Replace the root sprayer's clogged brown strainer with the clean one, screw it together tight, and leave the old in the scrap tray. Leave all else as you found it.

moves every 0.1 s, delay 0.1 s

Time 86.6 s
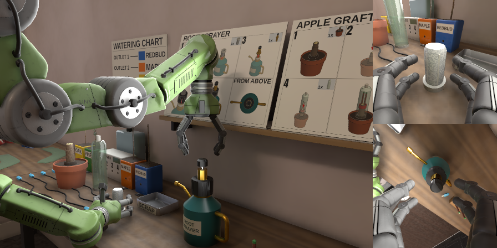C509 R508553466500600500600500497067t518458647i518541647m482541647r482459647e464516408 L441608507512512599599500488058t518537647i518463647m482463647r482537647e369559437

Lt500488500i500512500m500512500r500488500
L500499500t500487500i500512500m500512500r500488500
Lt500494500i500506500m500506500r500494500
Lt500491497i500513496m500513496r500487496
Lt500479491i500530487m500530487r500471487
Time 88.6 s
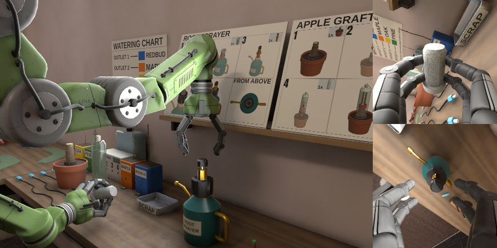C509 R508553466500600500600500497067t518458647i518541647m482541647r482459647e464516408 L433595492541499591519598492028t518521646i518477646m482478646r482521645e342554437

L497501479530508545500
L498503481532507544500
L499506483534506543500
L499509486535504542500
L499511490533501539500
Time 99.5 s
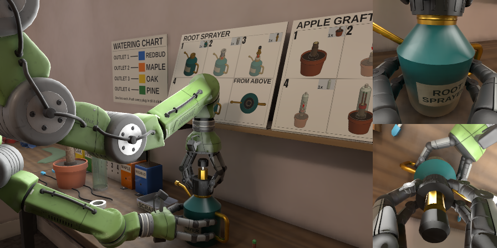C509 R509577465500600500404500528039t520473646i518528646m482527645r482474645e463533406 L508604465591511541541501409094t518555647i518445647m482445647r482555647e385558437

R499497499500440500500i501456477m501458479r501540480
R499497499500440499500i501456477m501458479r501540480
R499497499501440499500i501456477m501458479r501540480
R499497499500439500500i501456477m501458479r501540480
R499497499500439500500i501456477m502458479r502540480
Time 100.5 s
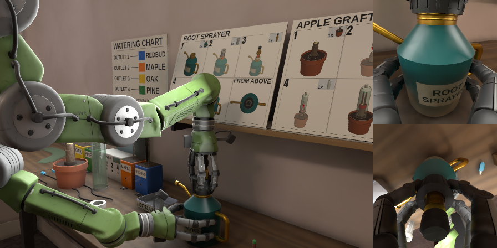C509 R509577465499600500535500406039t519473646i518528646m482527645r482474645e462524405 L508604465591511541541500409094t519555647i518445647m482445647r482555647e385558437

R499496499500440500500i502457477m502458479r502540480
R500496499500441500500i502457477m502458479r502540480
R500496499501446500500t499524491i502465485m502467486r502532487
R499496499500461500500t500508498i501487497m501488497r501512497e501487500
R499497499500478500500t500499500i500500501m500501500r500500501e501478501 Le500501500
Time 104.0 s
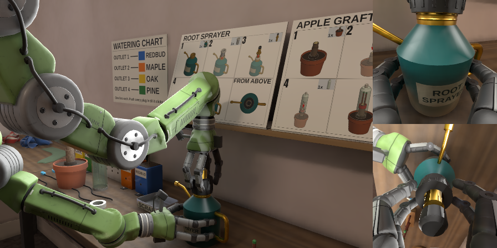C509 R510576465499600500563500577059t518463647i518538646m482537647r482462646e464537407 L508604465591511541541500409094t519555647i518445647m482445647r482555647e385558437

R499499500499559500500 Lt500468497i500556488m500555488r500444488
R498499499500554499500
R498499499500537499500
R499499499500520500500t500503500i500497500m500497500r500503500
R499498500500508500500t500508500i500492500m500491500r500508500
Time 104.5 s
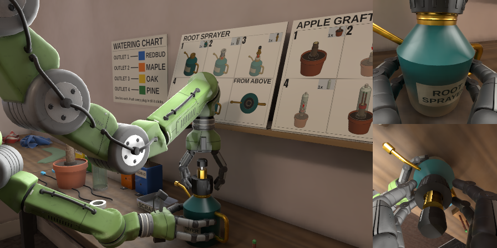C509 R509576465500600500600500492059t518463647i518538646m482537647r482462646e464539408 L508604465591511541541500409094t519555647i518445647m482445647r482555647e385558437

Rt500512500i500488500m500488500r500512500
Rt500512500i500488500m500488500r500512500
Rt500505499i500493499m500493498r500507499
Rt500517494i500477492m500475491r500525492
Rt500529487i500461481m500459479r500541480
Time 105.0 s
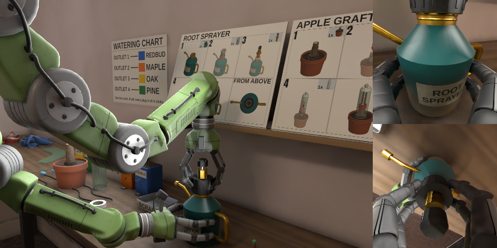C509 R509576465500600500599500485043t518470647i518529647m482530647r482469647e464539408 L508604465591511541541500409094t518555647i518445647m482445647r482555647e385558437

Rt500533485i500458478m500455476r500545477
Ri500459479m500456477
R499498499500498500500t499530487
R499498499500488500500
R499498499501475500500
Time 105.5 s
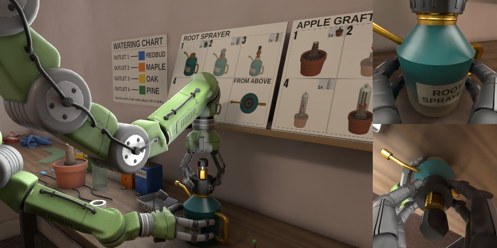C509 R509577465499600500599501486037t520473645i518526645m482527646r482472646e464539408 L508604465591511541541500409094t518555647i518445647m482445647r482555647e385558437

R499498499501459500500
R499498499500446500500
R498498499500441500500
R498498499501440500500
R498498499501439500500
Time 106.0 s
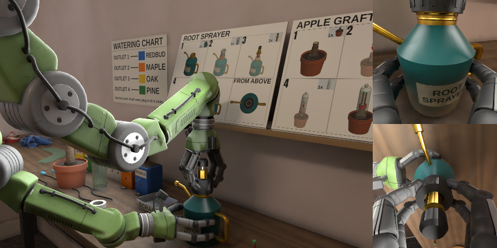C509 R509576465500600500580501560037t520473645i518526645m482527646r482472646e464537407 L508604465591511541541500409094t518555647i518445647m482445647r482555647e385558437

R499498499500439500500
R499498499500440500500
R499498499500440500500
R498497498500440500500
R499497498500440500500
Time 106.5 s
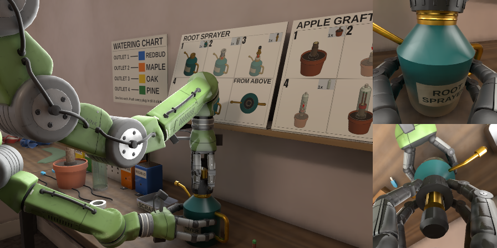C509 R509576465500600500482500598037t520473645i518526645m482528646r482472645e463535407 L508604465591511541541500409094t518555647i518445647m482445647r482555647e385558437

R499498498500440500500
R499498498500439500500
R499497498500439500500e500487499 Le501501500
R500497498500440500500
R500498498500440500500
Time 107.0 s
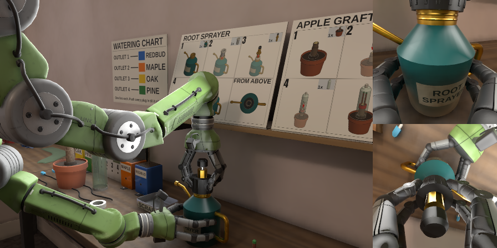C509 R509576465500600500404499528037t520473645i518526645m482528646r482472645e462531405 L508604465591511541541500409094t518555647i518445647m482445647r482555647e385558437

R500498499500440500500
R499498499500440500500
R500497498500440499500i501460479m501456477r501543478
R500497498500439499500i501460479m501456477r501543478
R500497499500440500500i501460479m501456477r501543478
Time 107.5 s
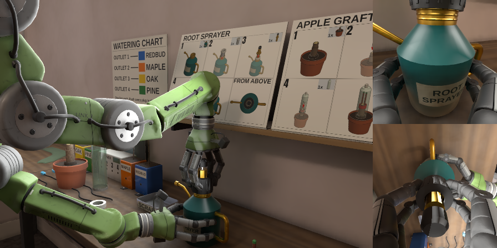C509 R509576464499600500432500427037t520473645i518526645m482528646r482472645e462526405 L508604465591511541541500409094t518555647i518445647m482445647r482555647e385558437

R500498499500440500500t498529487i502460479m501456477r501543478
R500497499500440500500i502460479m502456477r502543478
R500497499500440500500i502460480m502456477r502543478
R500497500500440500500i502460480m502456477r502543478
R499497500501440500500i502460480m502456477r502543478
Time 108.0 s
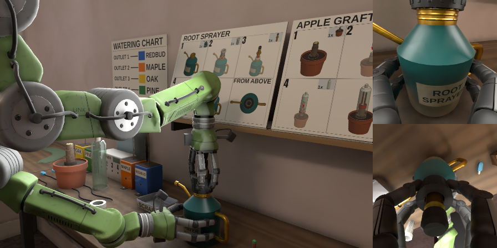C509 R509576465499600500535500406037t520473645i518526645m482527646r482472645e462521404 L508604465591511541541501409094t518555647i518445647m482445647r482555647e385558437

R499497499501440500500i502460480m502456477r502543478
R499497499500441499500i502460480m502456477r502543478
R499497500500445499500t499523492i502468487m502465485r502534486
R499498500500461500500t499508498i501488497m501487497r501513497e501489501
R499498499500479500500t500499500i500500501m500500501r500500501e502485501 Le502499500
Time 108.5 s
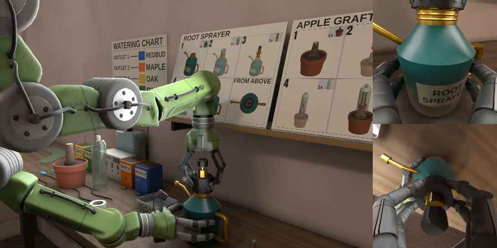C509 R509576465500600500599500487037t520473645i518526645m482528646r482472645e461516404 L508604465591511541541501409094t518555647i518445647m482445647r482555647e385558437

R499498499500492500500t500499500i500501500m500501500r500499500
R499498499500501500500t500499500i500501500m500502500r500499500
R499499499500514500500t500499499i500502499m500502499r500499499e502506501
R500499499500527500500t499495500i500507500m500506500r500496500
R499499499500542500500t499493500i500509500m500507500r500493500
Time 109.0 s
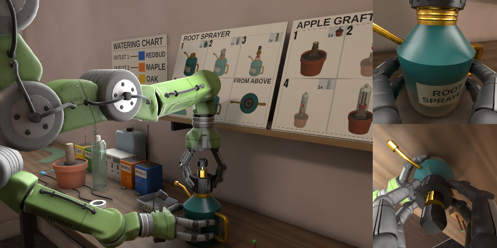C509 R509575465500600500600500498044t520469646i518529646m482530646r482468646e461514404 L508604465591511541541500409094t518555647i518445647m482445647r482555647e385558437

R499498499500553500500t498493500i500509500r500493500
R498500498500559500500t499497500i500504500r500496500
R499500499500560500500r500499500
R499500499499560500500t500501501i500500501
R498498499499560500500
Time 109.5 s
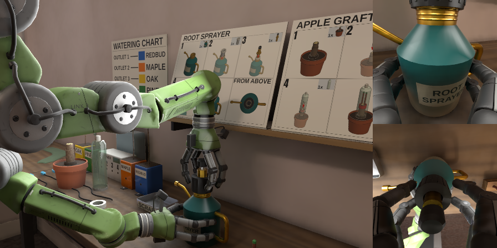C509 R510575464500600500557500418060t518462646i518538646m482537646r482461646e462519404 L508604465591511541541500409094t519555647i518445647m482445647r482555647e384558437

R498499499500560500500r500501500
R498500500500560500500
R499499499499561500500
R498499500499560500500 L499498500
R498499500499560499500e501505502
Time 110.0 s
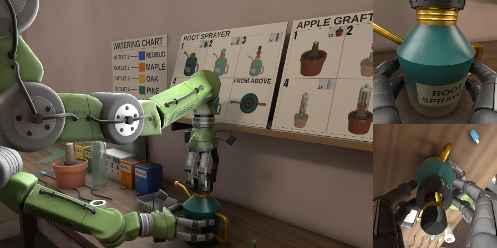C509 R509575464499600500452500412059t518463647i518538647m482537646r482462646e462524405 L508604465591511541541500409094t519555647i518445647m482445647r482555647e384558437

R498499500500560499500
R498499499500560500500
R499499500500560500500
R499499500499560500500
R498499500500560500500
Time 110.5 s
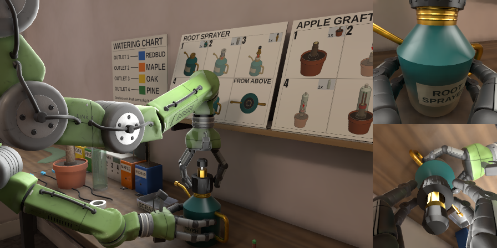C509 R509575464500600500400500504059t518463647i518538647m482537646r482462646e462528405 L508604465591511541541500409094t518555647i518445647m482445647r482555647e384558437

R499499500500560500500
R499499500500561500500
R499499500499561500500
R499500499499560500500
R499499500500560500500
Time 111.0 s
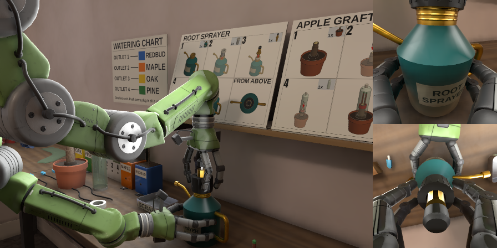C509 R509575465500600500459500591059t518463647i518538647m482537646r482462646e463533406 L508604465591511541541500409094t518555647i518445647m482445647r482555647e384558437

R498499499500560500500
R499499499500560500500
R499499499500560499500
R499499499500560499500
R498499500500559500500
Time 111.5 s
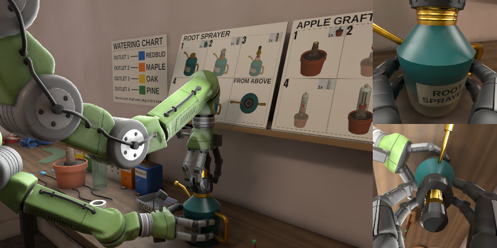C509 R509575465500600500564500577059t518463647i518538647m482537646r482462646e464536407 L508604465591511541541500409094t518555647i518445647m482445647r482555647e384558437

R498499500500552500500
R499498499500543500500t500503500i500497500m500497500r500503500
R498498499500526500500t500509500i500491500m500492500r500508500
R499499499500510500500t500512500i500488500m500488500r500512500
Rt500512500i500488500m500488500r500512500
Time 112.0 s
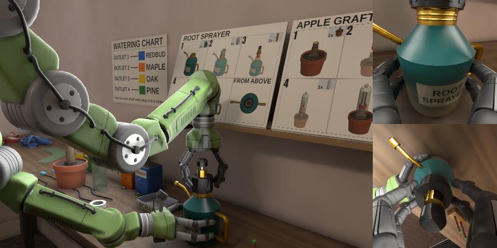C509 R509575465500600500600500504054t518466647i518535647m482535646r482465646e464538408 L508604465591511541541500409094t518555647i518445647m482445647r482555647e384558437

Rt500503499i500496499m500497500r500503500
Rt500515495i500479493m500481494r500519494
R499499499t500528488i500463482m500464483r500535484
R499498499500499500500t500533485i500457478m500458478r500542479
R499498499500493500500t500533485i500456478m500457478r500542479
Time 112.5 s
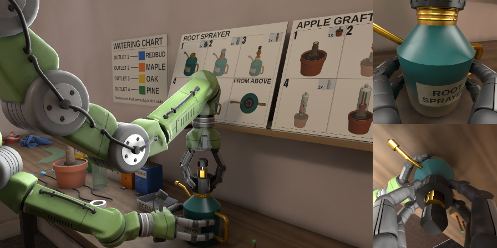C509 R509576465499600500600501503040t519471646i518528646m482527646r482472646e464538408 L508604465591511541541500409094t518555647i518445647m482445647r482555647e384558437

R499497499500485499500i500457478
R498497499500470499500
R498497500500456500500
R499497500500447500500
R499497500501442500500
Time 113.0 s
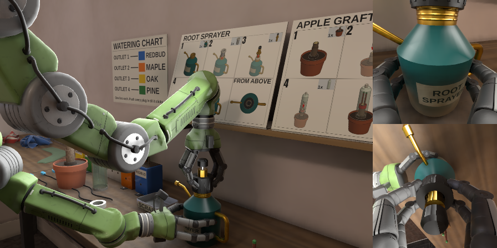C509 R509576465500600500590501543039t519473646i518527646m482527646r482474645e464538407 L508604465591511541541500409094t518555647i518445647m482445647r482555647e384558437

R499497500501440500500e500489499 Le501500499
R499497499500439500500
R498497499500439500500
R498497500500440500500
R498497500500440500500
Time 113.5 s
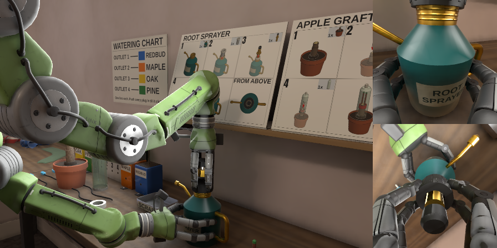C509 R509575465500600500503500600039t519473646i518528646m482527645r482474645e463533407 L508604465591511541541500409094t518555647i518445647m482445647r482555647e384559437

R498497499500440500500
R498497499500440500500
R498496499500440500500
R498496499500440500500
R499496499500439500500
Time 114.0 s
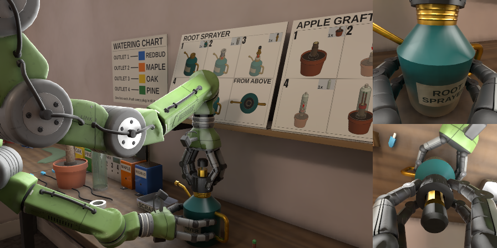C509 R509575465500600500412500548039t519473646i518527646m482527645r482474645e463530406 L508604465591511541541500409094t518555647i518445647m482445647r482555647e384559437

R498497499500439500500
R498497499500440500500
R499496499500440500500
R499496499500440500500
R499496498500440500500
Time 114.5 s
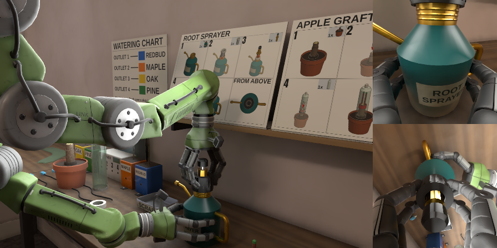C509 R509575465500600500418500442039t519473646i518527646m482527646r482474645e462525405 L508604465591511541541501409094t518555647i518445647m482445647r482555647e384559437

R498496498500440500500
R499496498500440500500
R499497499500439500500
R499496499500439500500
R499496499500440500500i501457478m501458478r501541480
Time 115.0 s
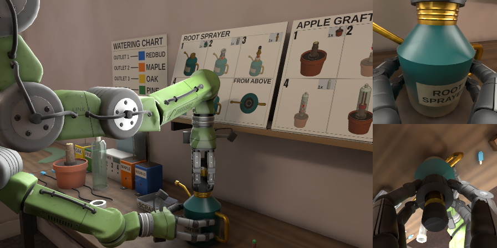C509 R509575465500600500515500401039t520473646i518527646m482527646r482474645e461521404 L508604465591511541541501409094t518555647i518445647m482445647r482555647e384559437

R499496499500440500500i501457478m501458478r501541480
R499496499500440500500t498531486i501457478m501458478r501541480e501486501
R499496499500444500500i501457478m501458478r501541480
R499496499500450500500i502457478m502458478r502541479e501495501
R499497499500463500500i502457478m502458478r502541479e501497501
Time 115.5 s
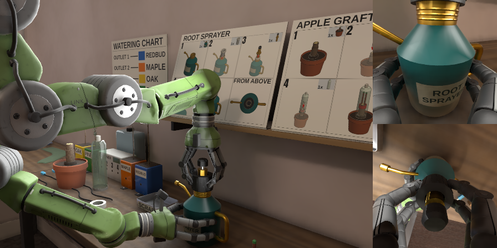C509 R509574465499600500594500467039t519472646i518527646m482527646r482474645e461515404 L508604465591511541541500409094t518555647i518445647m482445647r482555647e385558437

R499496499500476500500t499524491i501466486m501466486r501532487e501485501 Le501500500
R498499499500488500500t500509498i500487497m500488497r500512497e501485501
Rt500499500i500500501m500500501r500500501
Rt500499500i500501500m500501500r500499500
Rt500498500i500501500m500501500r500499500
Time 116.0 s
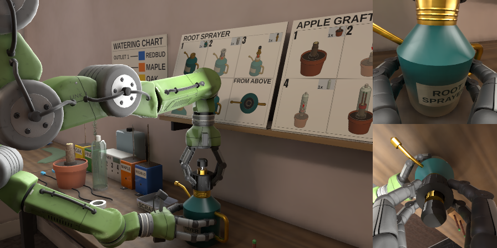C509 R509574465500600500600500507042t519471646i518529646m482528646r482472646e461511404 L508604465591511541541500409094t518555647i518445647m482445647r482555647e385558437

R499499499i500501499m500502499r500499499
Rt500495500i500505500m500506500r500494500
Rt499490500i500510500m500510500r500489500
hold
Rt499496500i500505500m500505500r500494500
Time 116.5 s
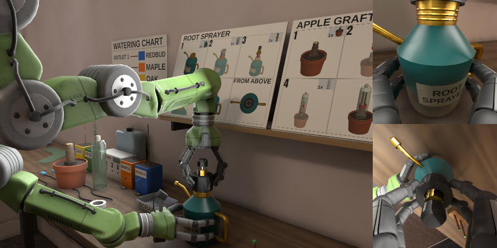C509 R509574465500600500600500506053t519465646i518534646m482534646r482466646e461511404 L508604465591511541541500409094t518555647i518445647m482445647r482555647e385558437

hold
hold
R499498500500501500500
R499495500500504500500
R498490499500510500500e501505501
R496483496500523500500e499508499
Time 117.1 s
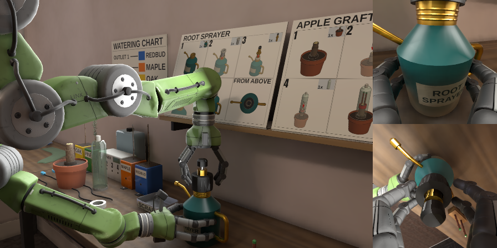C509 R509573465500600500600500504062t518461646i518539646m482539646r482461646e461511404 L508604465591511541541500409094t518555647i518445647m482445647r482555647e385558437

R494478494500534500500 Le502499500
R493479492500538500500
R492487491499535500500
R494494493499524500500
R497497498500512500500t500503500i500497500m500497500r500503500
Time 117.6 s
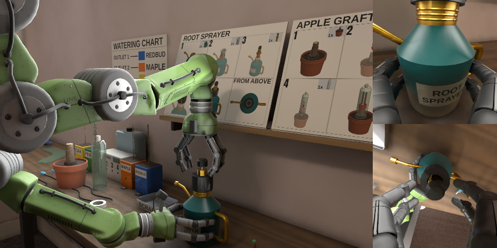C509 R507565462500600500587500451062t518461646i518539646m482539646r482461646e459513401 L508604465591511541541500409094t518555647i518445647m482445647r482555647e385558437

Rt500508500i500492500m500492500r500508500
Rt500512500i500488500m500488500r500512500
R499499499t500512500i500488500m500488500r500512500
Rt500511500i500488500m500488500r500511500
Rt500511500i500488500m500489500r500511500
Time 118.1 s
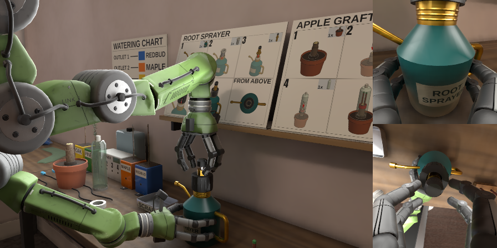C509 R507564461500600500581500442041t518472646i518529647m482529646r482470646e459513401 L508604465591511541541500409094t518555647i518445647m482445647r482555647e385558437

Rt500511500i500488500m500489500r500511500
Rt500510500i500489500m500489500r500511500
Rt500504498i500492497m500494498r500506498
Rt500516492i500475487m500479489r500521490
Rt500527485i500460475m500467478r500533479
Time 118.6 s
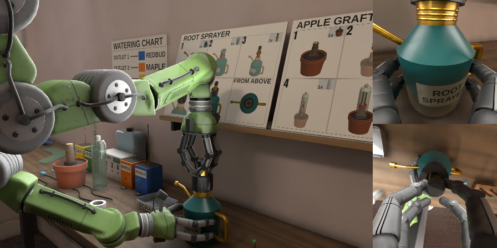C509 R507564461500600500581500442021t518483647i518519648m482514646r482485646e459513401 L508604465591511541541500409094t518555647i518445647m482445647r482555647e385558437

Rt500531482i500458471m500466476r500533477
Rt501532482i500457472m500471481r500529481
hold
hold
R498494499t500530483
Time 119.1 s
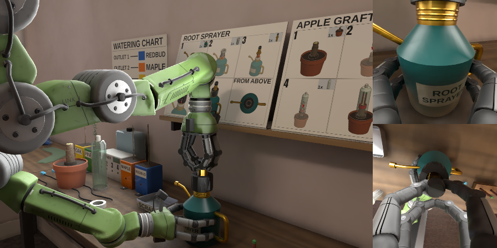C509 R507564461500600500581500442016t519485645i518517645m482504640r482494641e459513401 L508604465591511541541500409094t518555647i518445647m482445647r482555647e384558437

R498489499
R499480500
R499472500 Lt500477500i500543495m500543495r500456495
R498467499t499520488i500468478 Lt500492501i500515501m500515501r500485501
R498467499t499519489i500468479m500471481r500530480e504484505 Lt500501500i500499500m500499500r500501500
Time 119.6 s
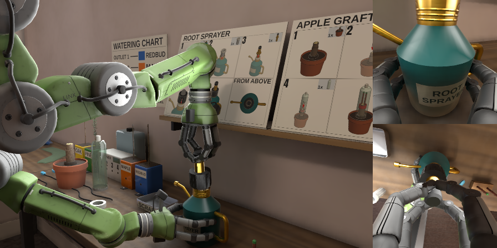C509 R507557461500600500581500442000t520496641i518506642m482504641r482494641e459509402 L508604465591511541541500409094t518555647i518445647m482445647r482555647e384558437

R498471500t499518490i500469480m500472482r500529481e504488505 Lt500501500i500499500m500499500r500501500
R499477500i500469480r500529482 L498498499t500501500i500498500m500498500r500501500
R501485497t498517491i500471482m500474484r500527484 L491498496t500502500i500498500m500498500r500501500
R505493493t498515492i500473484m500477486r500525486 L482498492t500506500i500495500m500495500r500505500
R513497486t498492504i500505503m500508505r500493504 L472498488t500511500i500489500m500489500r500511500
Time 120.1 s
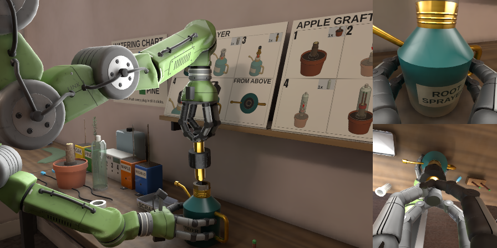C509 R507544461500600500581500442000t520496642i518506643m482503641r482494642e460502403 L507603464591511541541500409100t518558647i518442647m482442647r482558647e383558437

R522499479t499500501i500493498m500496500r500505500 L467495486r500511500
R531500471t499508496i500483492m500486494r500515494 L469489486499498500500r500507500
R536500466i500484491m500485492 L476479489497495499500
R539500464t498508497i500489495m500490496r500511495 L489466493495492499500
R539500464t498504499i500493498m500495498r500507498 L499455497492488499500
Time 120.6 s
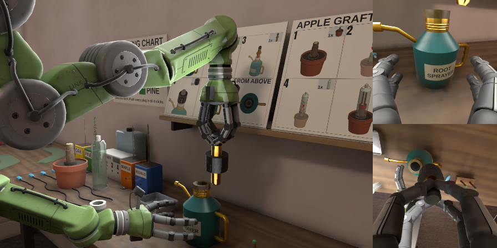C509 R520544449499600500581501442000t520493644i518505644m482504644r482493644e466501398 L493598458589512543544498410122t518569647i518431647m482431647r482569647e366560436

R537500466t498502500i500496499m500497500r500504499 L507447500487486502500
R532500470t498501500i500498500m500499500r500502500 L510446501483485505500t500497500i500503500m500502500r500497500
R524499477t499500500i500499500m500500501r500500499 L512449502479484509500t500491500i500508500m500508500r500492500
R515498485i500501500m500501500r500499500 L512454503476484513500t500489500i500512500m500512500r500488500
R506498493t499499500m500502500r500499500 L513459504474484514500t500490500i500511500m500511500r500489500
